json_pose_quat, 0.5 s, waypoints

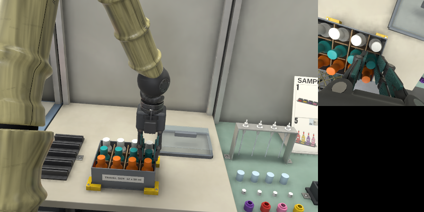R 486 -576 96, 0 0 -100, -38 -93 0, 30. Camera -192 -316 639, 81 -34 -47, -35 -93 7
{"arm": {"position": [0.486, -0.576, 0.096], "rotation": [0.000, -0.982, 0.191, -0.002], "gripper": 0.030}}

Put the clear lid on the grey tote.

{"arm": {"position": [0.493, -0.584, 0.141], "rotation": [0.001, -0.973, 0.232, -0.002]}}
